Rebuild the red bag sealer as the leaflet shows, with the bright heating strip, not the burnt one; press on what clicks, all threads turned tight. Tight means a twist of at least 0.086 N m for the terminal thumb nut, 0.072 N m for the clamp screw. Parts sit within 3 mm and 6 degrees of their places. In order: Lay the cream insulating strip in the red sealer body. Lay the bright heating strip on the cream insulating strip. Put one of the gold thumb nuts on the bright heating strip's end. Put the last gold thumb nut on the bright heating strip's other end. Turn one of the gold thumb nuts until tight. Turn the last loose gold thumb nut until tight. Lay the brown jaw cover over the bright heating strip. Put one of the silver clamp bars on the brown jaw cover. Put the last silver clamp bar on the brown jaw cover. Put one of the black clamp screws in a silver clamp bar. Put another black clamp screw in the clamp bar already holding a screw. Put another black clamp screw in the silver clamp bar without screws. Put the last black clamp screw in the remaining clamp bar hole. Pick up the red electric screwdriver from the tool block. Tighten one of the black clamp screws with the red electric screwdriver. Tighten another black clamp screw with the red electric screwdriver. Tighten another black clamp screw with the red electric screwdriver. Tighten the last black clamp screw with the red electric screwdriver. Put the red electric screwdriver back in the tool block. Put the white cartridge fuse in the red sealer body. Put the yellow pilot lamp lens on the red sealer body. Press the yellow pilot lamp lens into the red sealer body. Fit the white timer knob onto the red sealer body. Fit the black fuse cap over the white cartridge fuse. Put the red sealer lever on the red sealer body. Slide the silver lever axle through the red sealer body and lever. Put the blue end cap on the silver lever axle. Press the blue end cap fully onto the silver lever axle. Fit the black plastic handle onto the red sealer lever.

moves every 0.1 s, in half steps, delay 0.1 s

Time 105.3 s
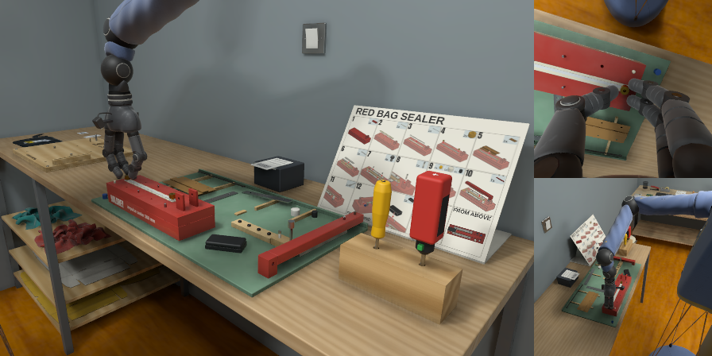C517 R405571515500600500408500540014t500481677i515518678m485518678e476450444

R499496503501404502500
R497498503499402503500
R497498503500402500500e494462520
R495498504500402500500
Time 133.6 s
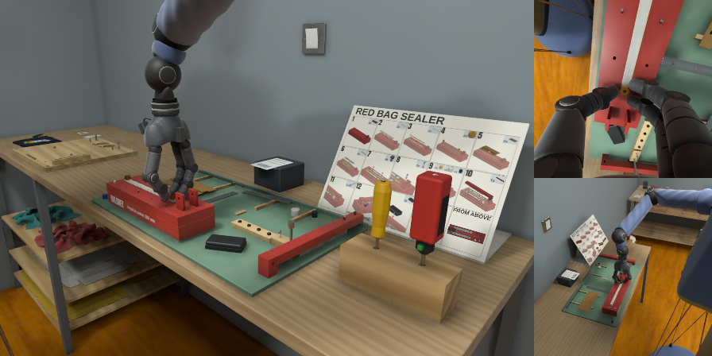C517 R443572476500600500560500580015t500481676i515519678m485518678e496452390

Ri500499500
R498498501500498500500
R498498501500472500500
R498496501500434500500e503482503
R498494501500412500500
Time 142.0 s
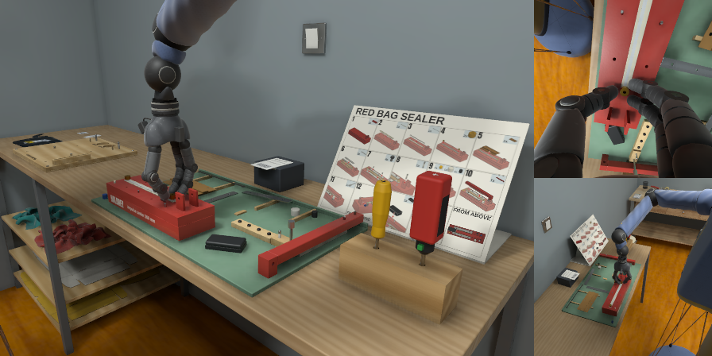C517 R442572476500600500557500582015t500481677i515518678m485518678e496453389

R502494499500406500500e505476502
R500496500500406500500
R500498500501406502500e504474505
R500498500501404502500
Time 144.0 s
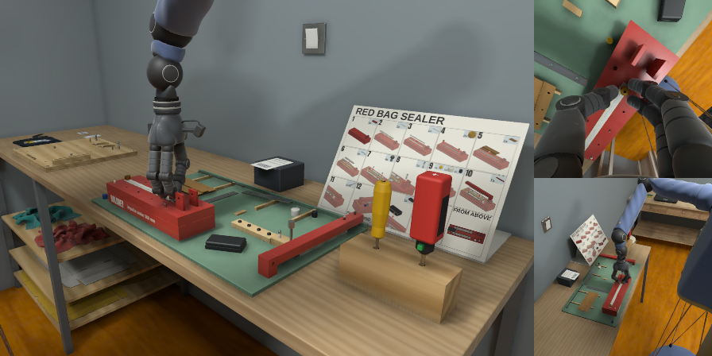C517 R443571477500600499489499401014t500481676i515518678m485518678e496425406

R495498498502402499500e496468520
R492498497501400502500
R496494500501402502500
R497496499500402500500e493470523
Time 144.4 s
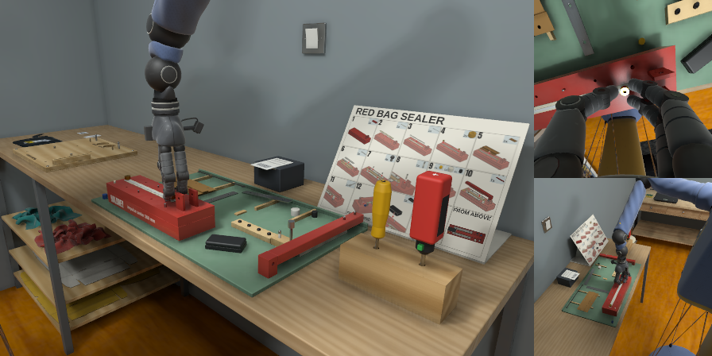C517 R442571477500600500559500420014t500481676i515516678m485518678e495418411

R497500499500400500500
R497500499501402502500
R498498496501402502500e493470514
R498494496503402501500
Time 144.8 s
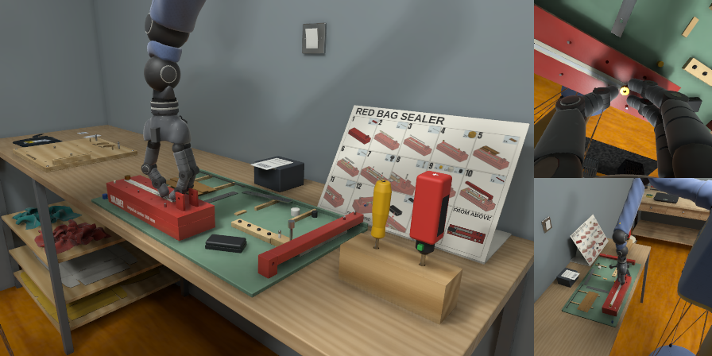C517 R442571477500600500598500481013t500481676i515517678m485517678e493411416

R499498498500428500500
R497500499500468500500t500501500i500499500m500501501e501508497
R496502502500492500500t500505500i500495500m500496500
R497500499m500495500
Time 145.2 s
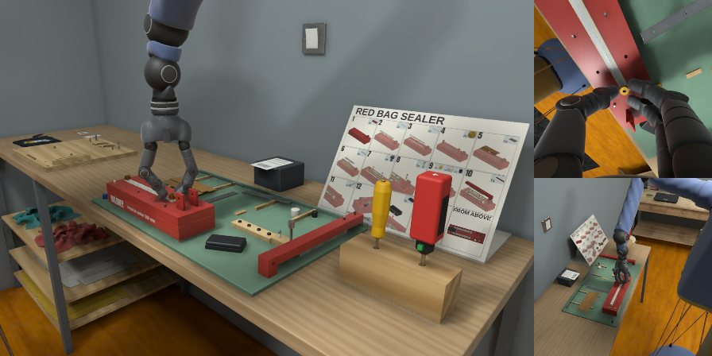C517 R442572476500600500597500524013t500481676i515517678m485518678e493410417

Rt500505500i500495500m500494500
Rt500499500i500495500m500495500
Rt500499500i500499500m500495500
Rt500501500i500499500m500498500
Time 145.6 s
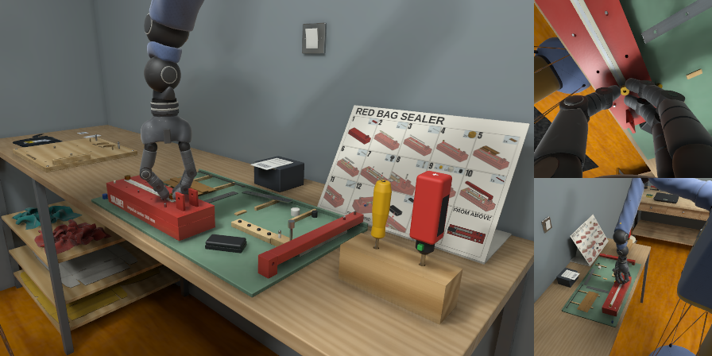C517 R442572476500600500597500524005t500484677i515512679m485511678e493410417

Rt500505499i500497499m500499499
Rm500499499
R496498502500526500500t500505498
R497498503500566500500
R499498503499592498500i500497499
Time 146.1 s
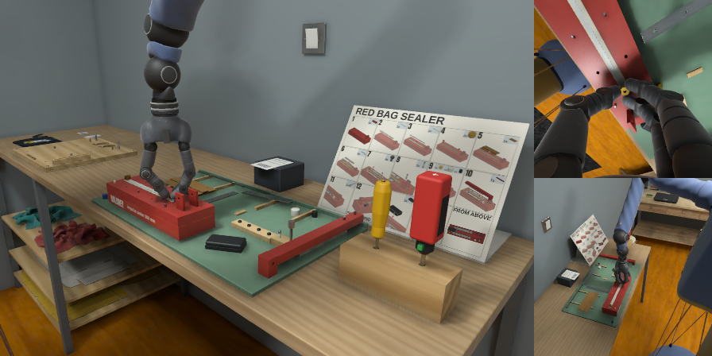C517 R442572476500600500600500509002t500486677i515512678m485510678e493412415

R499498503499598498500
R499500503499598498500
R499498503499598498500e509534476
R501498502499600498500t500504499i500498499m500498499
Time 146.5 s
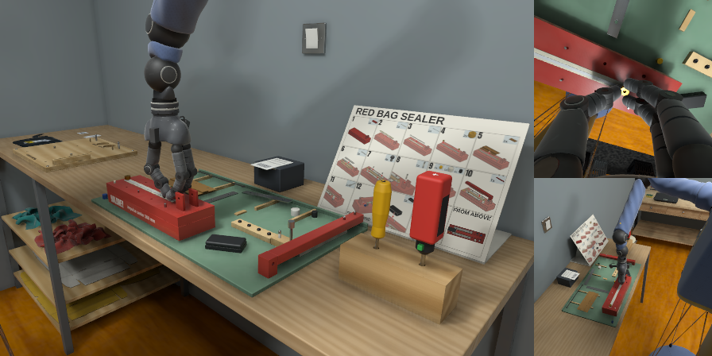C517 R442572477500600500580500440001t500486676i515510678m485510678e495420410

R502498504500598500500e504530479
R501500502500598500500
R501500502499598498500
R501500502497598499500
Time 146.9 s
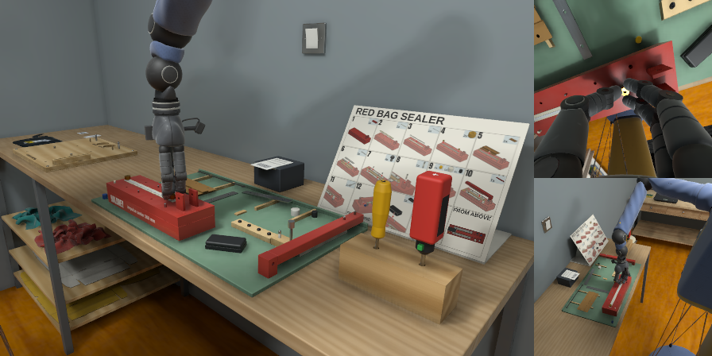C517 R443572477500600500518500402001t500487677i515510678m485510678e497427405

R502500499497600499500e503530481
R501500497499598498500
R499500498499598498500
R499500498499598498500e503530477
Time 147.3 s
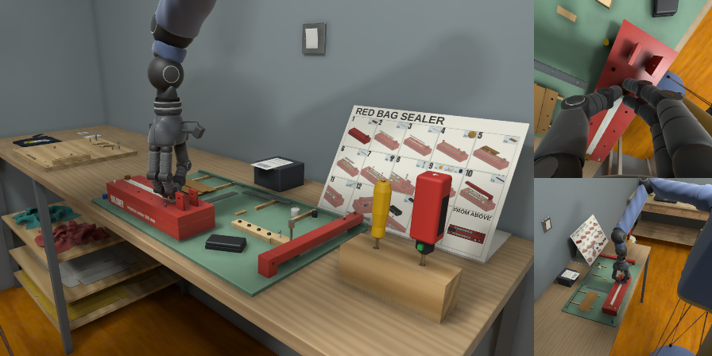C517 R444572477500600500446499416000t500487676i515510678m485510678e497433400

R499500498499598498500
R499498498499600498500e502526479
R498500496500598500500
R497500497500596500500
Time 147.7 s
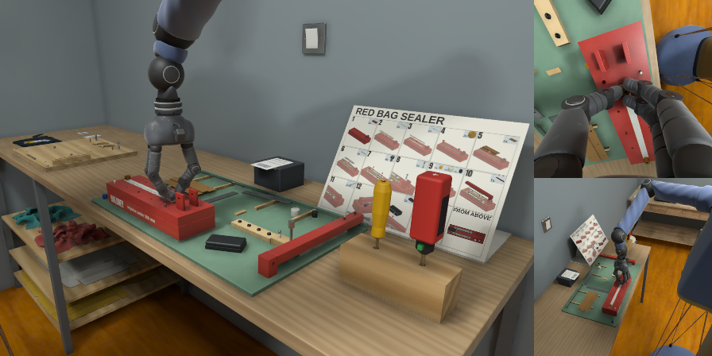C517 R444572477500600500403500476000t500488676i515510678m485510678e498439395

R497500497497596499500e500524485
R495500498497596499500
R495498498499594498500
R495498498499596498500e499524483
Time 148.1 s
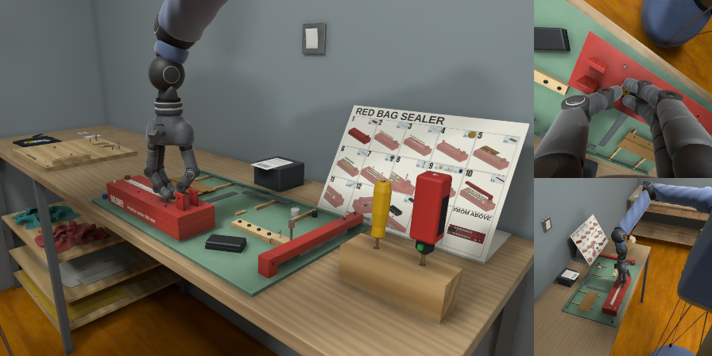C517 R444572476499600500411500546000t500488676i515510678m485510678e497445392

R495500498500596500500
R494500501500594500500
R494500501499594498500e499520487
R494498501499594498500
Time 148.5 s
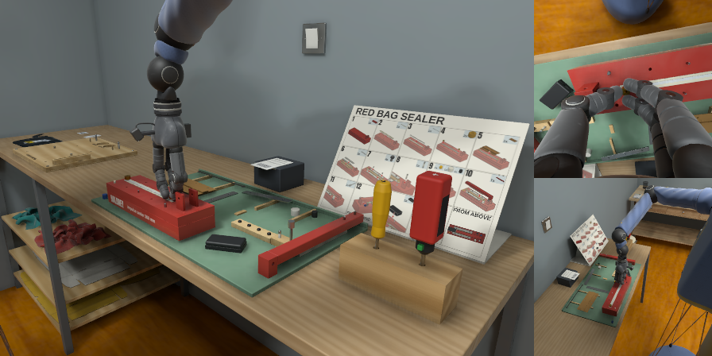C517 R443572475499600500464499593000t500488676i515510677m485509677e497449390

R493498503500596500500
R493500503500594500500e495524489
R495500502499594498500e496520495
R495498504499582498500
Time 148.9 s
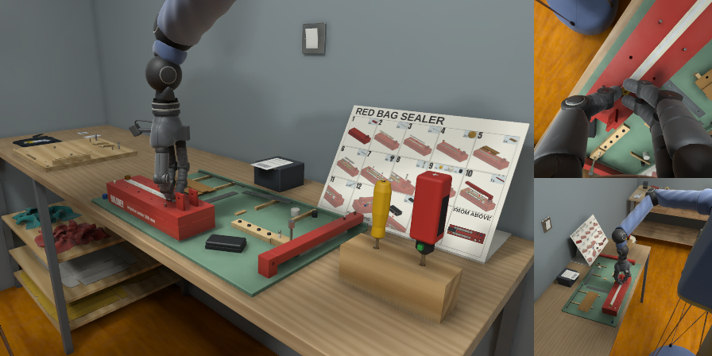C517 R443572476500600500534500594000t500488676i515509677m485509677e496454388

R495498502500546500500t500500499i500502500m500502500
R496500502500516500500t500496500i500506501m500507501
Rt500494500i500508501m500509501
Rt500494501i500508501
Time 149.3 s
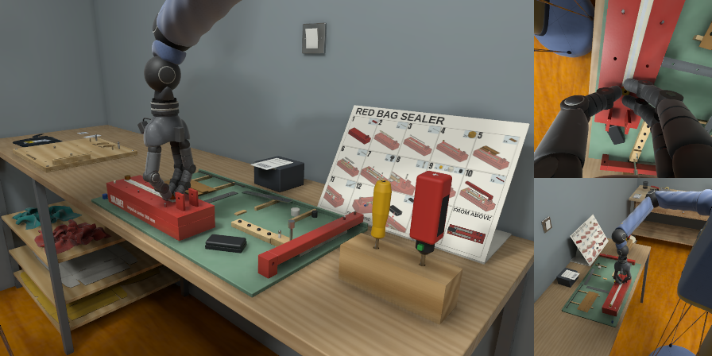C517 R443572476500600500560500580004t500485676i515512678m485512677e496456388

hold
R496496502i500502500
hold
Ri500499500
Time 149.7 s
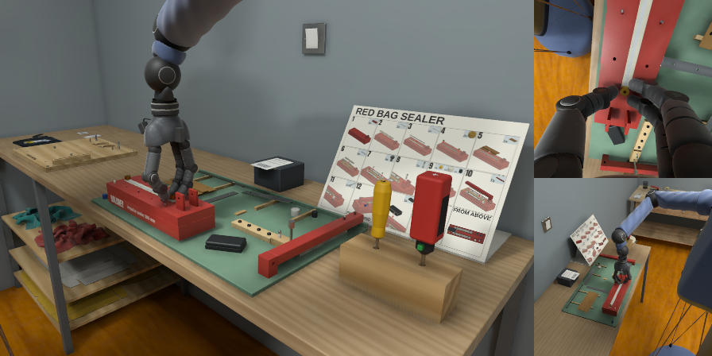C517 R442572476500600500560500580015t500481677i515518678m485518678e496456388

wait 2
R498496501500460500500
R500494500500420500500e505478502
R500494500500406500500
R499496498500406500500
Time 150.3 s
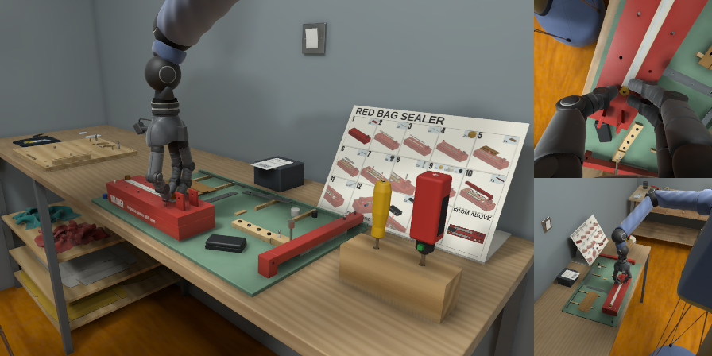C517 R443571476500600500526500597014t500481677i515517678m485518678e496452389

R500498500501406502500e505476502
R501498502501406502500
R501496502500404500500
R500496500500404500500
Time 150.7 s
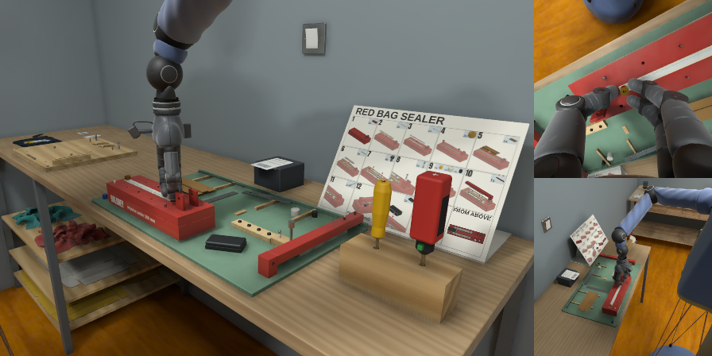C517 R443571476499600500448500585014t500481677i515517678m485518678e497447391

R501498502500406500500e503478507
R499498503500406500500
R500496504501406502500e502476510
R497498503501406502500
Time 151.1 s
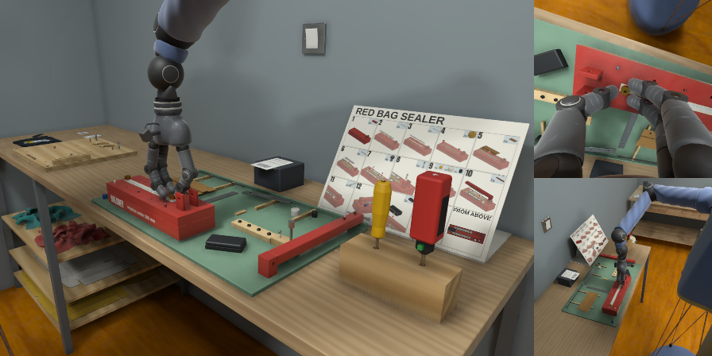C517 R444571476499600500408500538014t500481677i515517678m485518678e497442394

R497498503502404499500e501476513
R497498503502402499500
R496498502500402500500e500474515
R496496502500402500500
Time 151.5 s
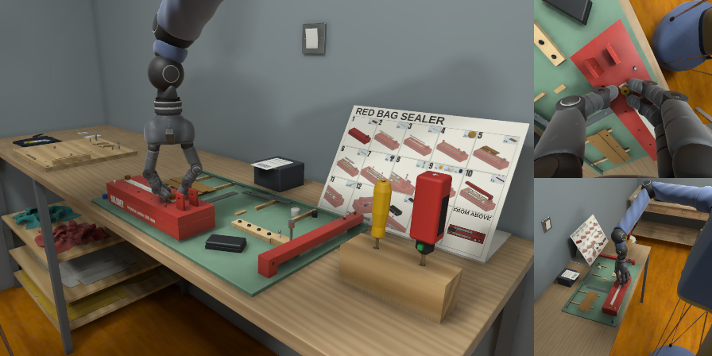C517 R444571477500600500406499467014t500481677i515517678m485518678e497437398

R497496503501400502500e500468515
R495498502501402502500
R495496502500402500500
R494498501500400500500
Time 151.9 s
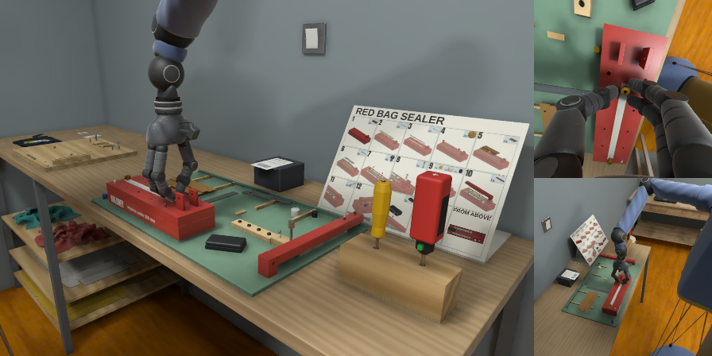C517 R443571477500600499453499412014t500481677i515517678m485518678e497431402

R496496500503400501500e496472515
R494498501503402501500
R496498500500402500500
R495498498500402500500i500501500e497470519
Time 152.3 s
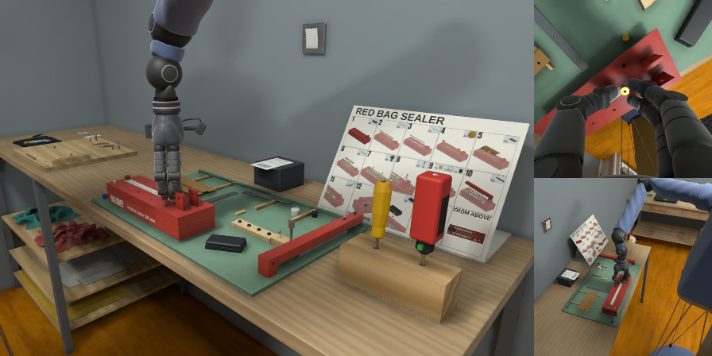C517 R443571477500600500526500404014t500481677i515517678m485518678e496424407

R495496498501402502500
R497496497501402502500
R499496498501402502500e495472518
R498498496500400500500
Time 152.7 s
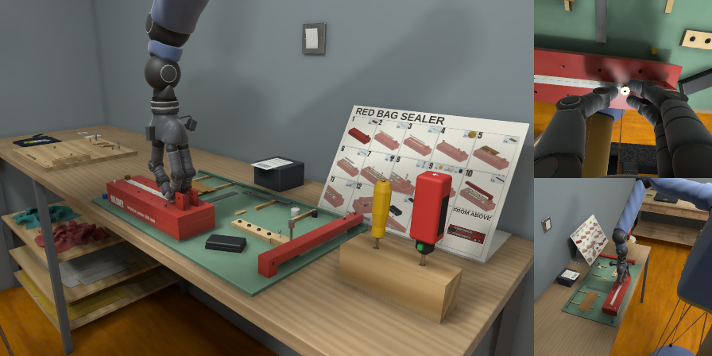C517 R442571477500600500585500447014t500481677i515517678m485517678e495417411

R497498497502402499500
R497498497501402502500e491472519
R500498500501428502500
R497502499500466500500t500502500i500499500m500501501e502508495
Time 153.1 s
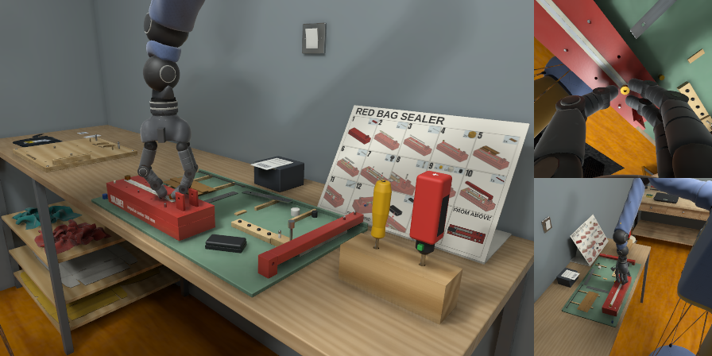C517 R442571476500600500599500516014t500481677i515517678m485517678e493411416

Rt500506500i500495500m500496500
hold
Rt500506500i500495500m500495500
Rt500501500i500495500m500495500
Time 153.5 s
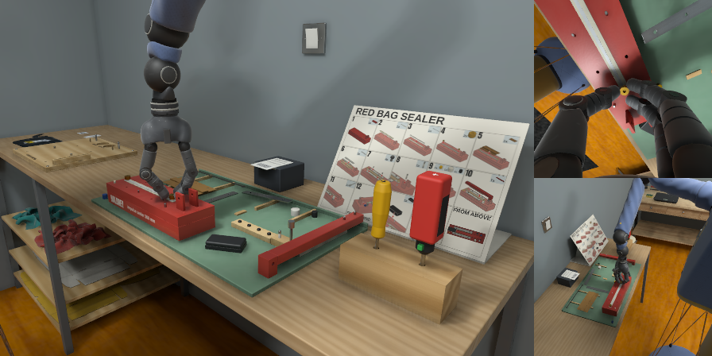C517 R442572476500600500597500524006t500485677i515513678m485514678e494413415

Ri500495500m500495500
Ri500499500m500495500
Rt500504498i500498499m500499499
Rt500507497i500497498m500499499
R496498502500526500500t500506498m500500499
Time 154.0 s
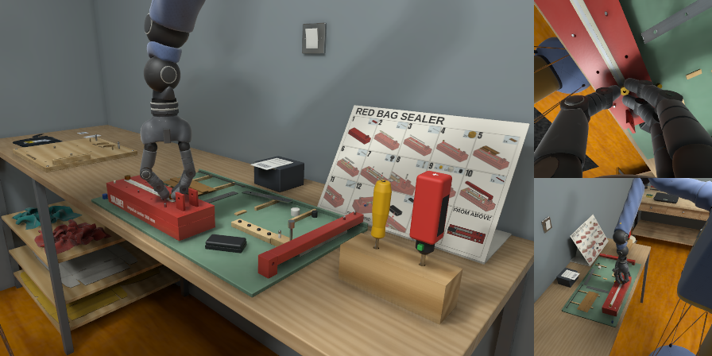C517 R442572476500600500597500524002t500486677i515511678m485510678e494413415

R497498503500566500500i500498499
R500498504500592500500
R500498504499598498500i500498499
R500498504499598498500i500497499m500499499
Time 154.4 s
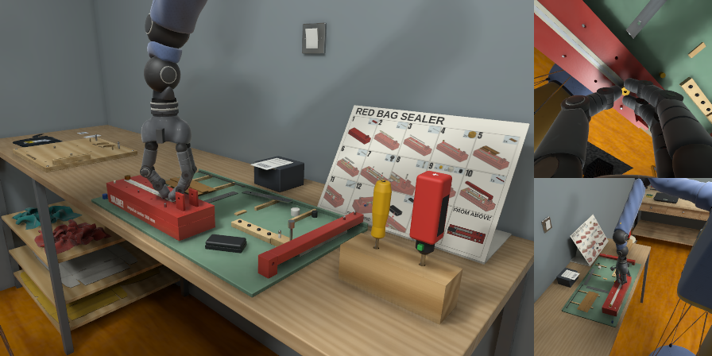C517 R442572477500600500593500464001t500487677i515511678m485510678e495419410

R500500504499598498500t500505498m500498499
R502500504499600498500e507530477
R501498502499600498500m500499500
R501498502499600498500
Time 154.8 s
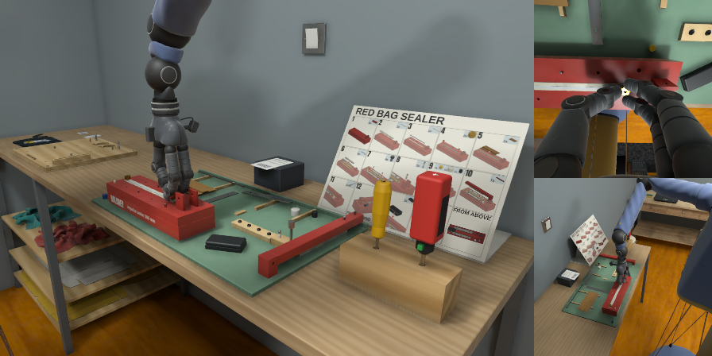C517 R443572477500600500552500415000t500487677i515510678m485509677e497426406

R503500501499598498500e504530479
R503500501499598498500
R500500500499598498500
R499500498499598498500e503532477
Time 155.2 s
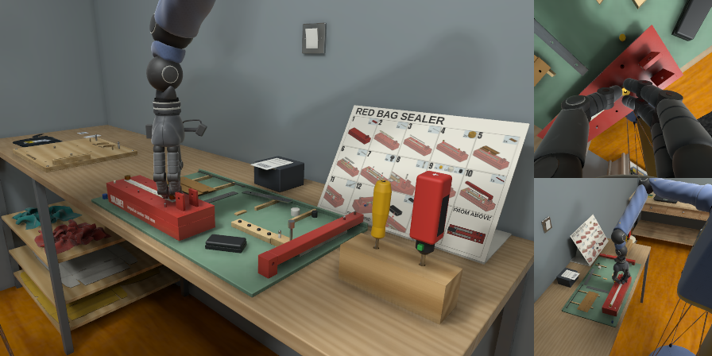C517 R443572478500600500480500402000t500488676i515510678m485509677e497433401

R499500498500598500500
R499500498500598500500e501528478
R498498496497598499500
R497498497497598499500
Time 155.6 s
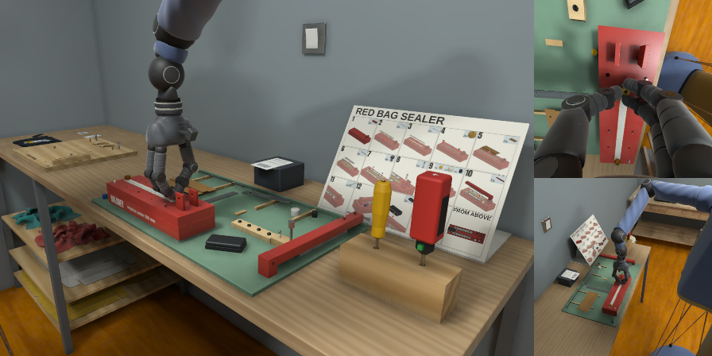C517 R444572477499600500419500441000t500488676i515510678m485510677e497438397

R497500497499600498500e500528480
R497500497499598498500
R495498498500596500500
R493498499500594500500e500522480
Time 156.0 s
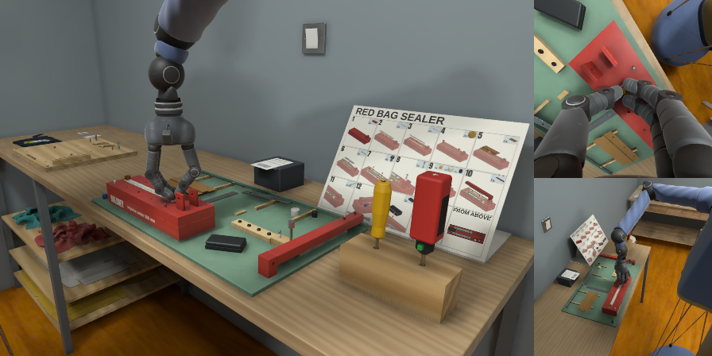C517 R444572476500600500401500512000t500488676i515509677m485510677e497444393

R495500498499596498500
R494500501499596498500
R494500501500594500500
R494498501500594500500e496524486
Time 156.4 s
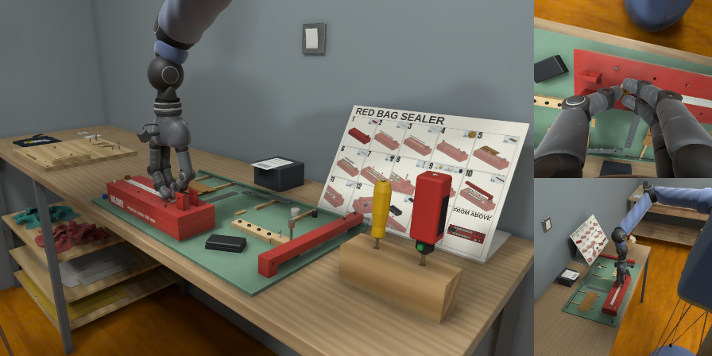C517 R444572476500600500433500574000t500488676i515509677m485509677e497450390

R492500501500596500500
R493500503500594500500e496520491
R493498503500594500500e497516493
R493498503499594498500
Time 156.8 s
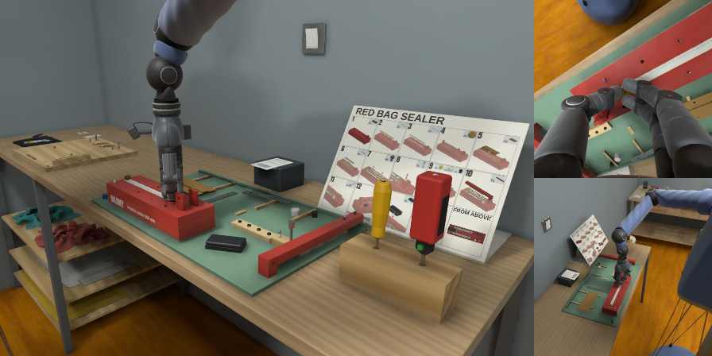C517 R443572475499600500498500600000t500488676i515508677m485509677e496454388

R494500505499594498500
R494500505500582500500
R495498504500548500500t500500499i500503500m500502500
Rt500496500i500507501m500506501
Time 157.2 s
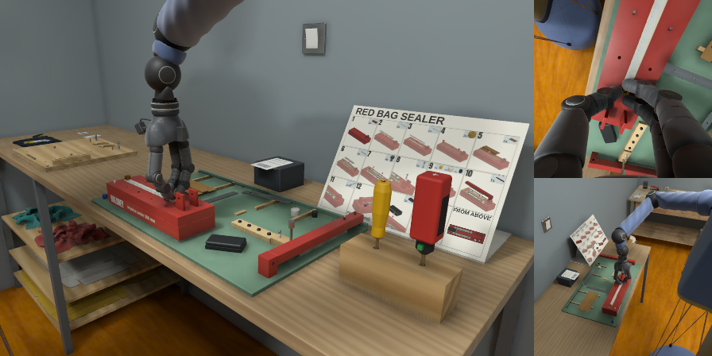C517 R442572476499600500558500581000t500488676i515508677m485509677e495458387

Rt500494500i500509501m500508501
Rt500494501i500509502m500507501
hold
Rt500498500i500502500
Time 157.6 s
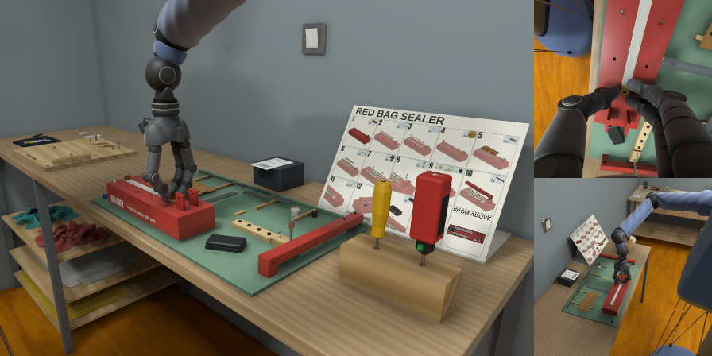C517 R442572476500600500560500580014t500481677i515518679m485517678e495458387

hold
hold
hold
R498496501500460500500e504488498
R500494500500422500500
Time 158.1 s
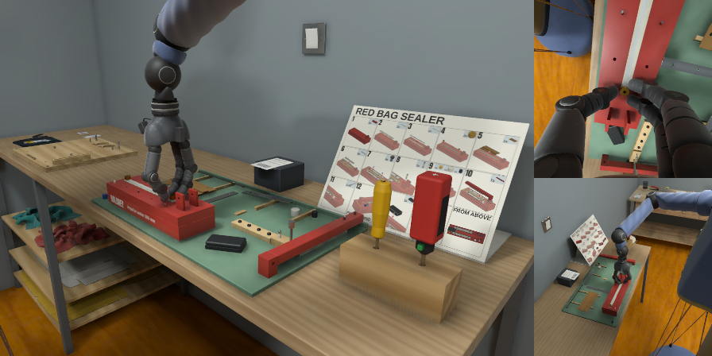C517 R442572476500600500550500587015t500481677i515518678m485518678e495457387

R501494497500408500500e506476499
R500496500501406502500
R501496502501406502500e505478502
R500500500500406500500
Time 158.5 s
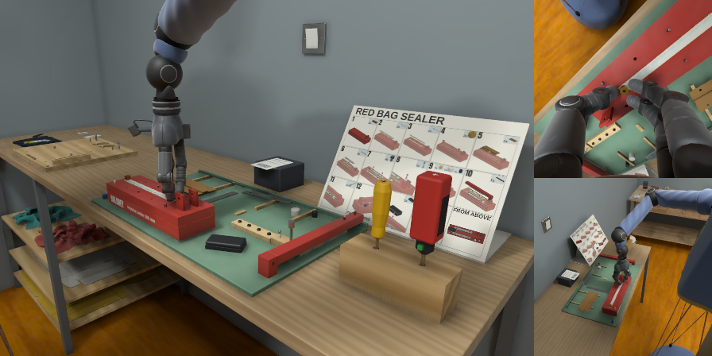C517 R443571476499600500482500598015t500481677i515518678m485518678e496452389

R501498502502406499500
R500498500500406500500e504480505
R500496500500406500500
R499496503501406502500e502476510
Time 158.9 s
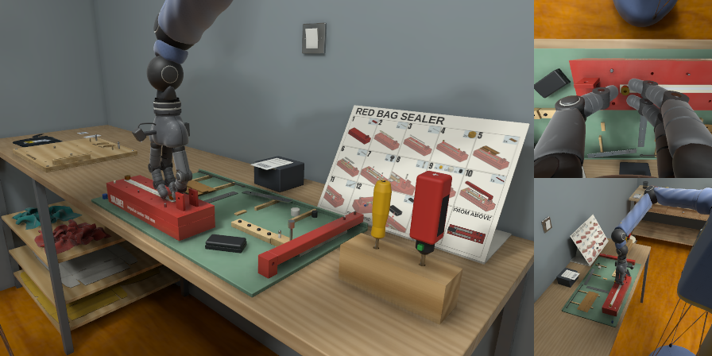C517 R444571476500600500422500563015t500481677i515518678m485518678e497448391

R498498505501404502500
R500498504500402500500e503476512
R497498503502402499500
R497498503500402500500e503474512
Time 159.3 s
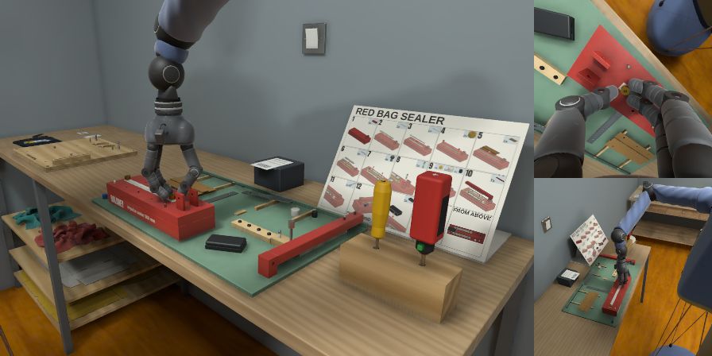C517 R444571477500600500400500494015t500481676i515518678m485518678e497443394

R496498502501404502500
R497496503501404502500e501472513
R496498502500402500500
R496496502502400499500
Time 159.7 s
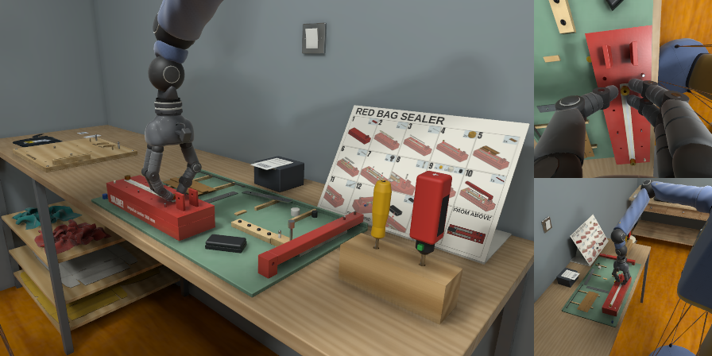C517 R444571477500600499430499429015t500481676i515518678m485518678e497436399

R493498503501402502500e501472513
R494498501500402500500e498470521
R495496502502402499500
R494496501501402502500
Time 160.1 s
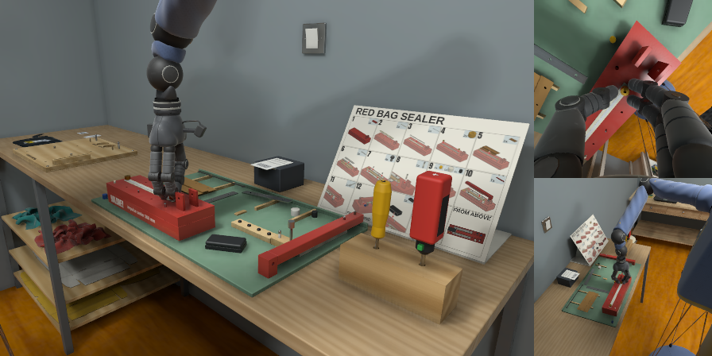C517 R443572478500600500497500400014t500481676i515517678m485518678e497431403

R497498497500404500500e498474514
R497498497501402502500
R496498500501402502500e497468517
R496498500500402500500
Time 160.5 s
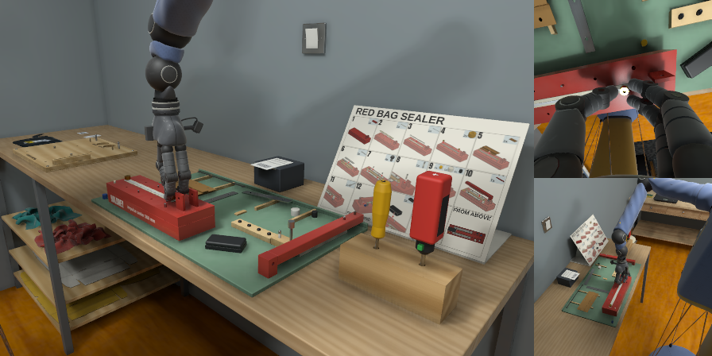C517 R442572477500600500565500424013t500481676i515516677m485518678e496424407

R497498499500402500500
R498498496501402502500
R497498497501406502500
R497498499501436502500
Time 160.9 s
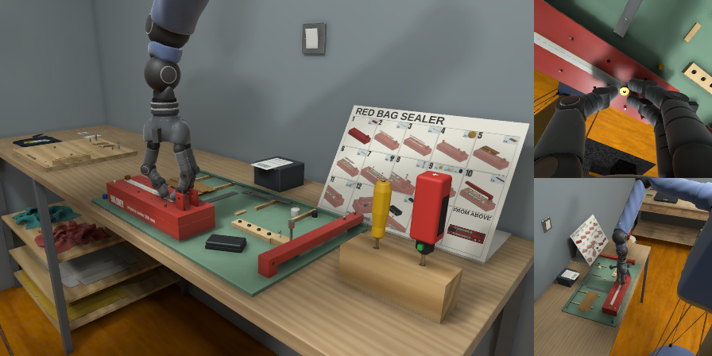C517 R442572476500600500599500487013t500481676i515518678m485515678e495418411

R498502501500474500500t500502500i500498500m500499500e503508492
Rt500505500i500496500m500496500
hold
Rt500505500i500495500m500496500
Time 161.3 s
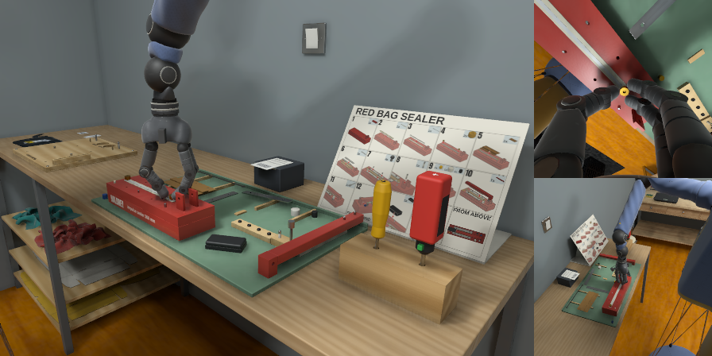C517 R442572477500600500600500499007t500484677i515515678m485512678e495419411

Rt500499500i500495500m500496500
Rt500499500m500496500
Ri500499500m500501500
Rt500505499i500499499m500499499
R497498499500504500500i500498499m500498499
R496498502500534500500m500498499
